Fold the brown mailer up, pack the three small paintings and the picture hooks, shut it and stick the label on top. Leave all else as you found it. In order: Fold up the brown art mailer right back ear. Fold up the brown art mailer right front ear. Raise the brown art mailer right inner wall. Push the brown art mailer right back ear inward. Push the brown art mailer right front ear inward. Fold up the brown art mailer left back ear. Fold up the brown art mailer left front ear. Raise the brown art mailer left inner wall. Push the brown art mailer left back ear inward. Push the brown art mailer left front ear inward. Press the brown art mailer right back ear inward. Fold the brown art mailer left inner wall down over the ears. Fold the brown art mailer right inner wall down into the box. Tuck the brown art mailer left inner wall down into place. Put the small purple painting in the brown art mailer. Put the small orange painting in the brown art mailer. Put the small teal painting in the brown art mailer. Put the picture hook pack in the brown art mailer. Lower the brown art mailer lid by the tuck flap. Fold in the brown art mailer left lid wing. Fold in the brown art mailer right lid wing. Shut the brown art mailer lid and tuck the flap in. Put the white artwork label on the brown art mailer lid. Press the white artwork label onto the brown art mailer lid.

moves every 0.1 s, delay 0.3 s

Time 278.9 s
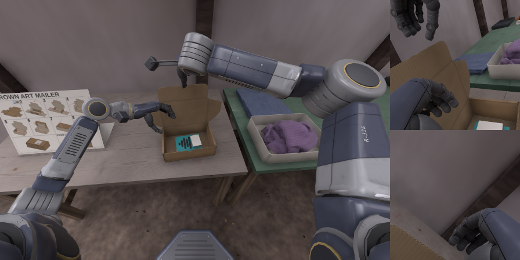C548 R487566376494593536483463591035t515522624i521572625m504572626r488573622l472575609e571538312 L466599349553585503447535423064t516493624i521414625m504414626r488413621l472411609e394603268 E500548

L463507529492472479500
L472509541492473480500
L480509544493474481500
L488506536495480486500
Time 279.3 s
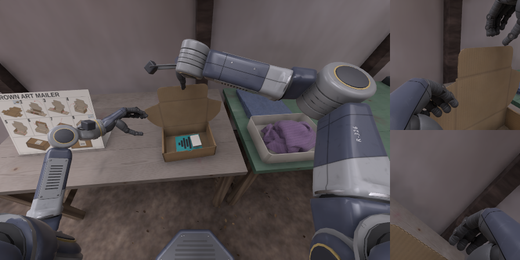C548 R486568377494593537483462591036t515522624i521572625m504572625r488573622l472575609e570539313 L443600350574564522499534406064t516492624i521414625m504414626r488413621l472411609e401617248 E500548

L493503523497487491500
L498501511498493496500
hold
hold
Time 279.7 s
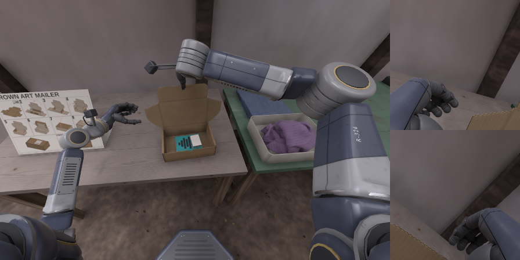C548 R486569377494593537483463591036t515522624i521572625m504572625r488573622l472575609e570539312 L433603368577546544540519410064t516492624i521414625m504414626r488413621l472411609e405619251 E500548

hold
hold
L501499499
R502500498 Le497497500
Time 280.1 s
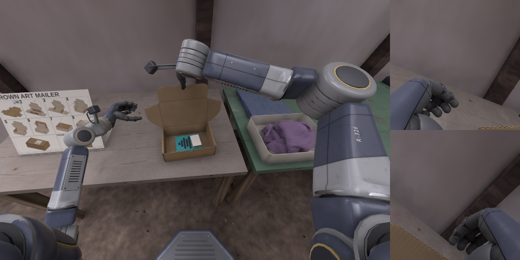C548 R486568377494593537483463591036t515522624i521572625m504572625r488573622l472575609e570539313 L432603371576544548546515413064t516492624i521414625m504414626r488413621l472411609e406620253 E500548

hold
hold
hold
Re498511503
Re496530507
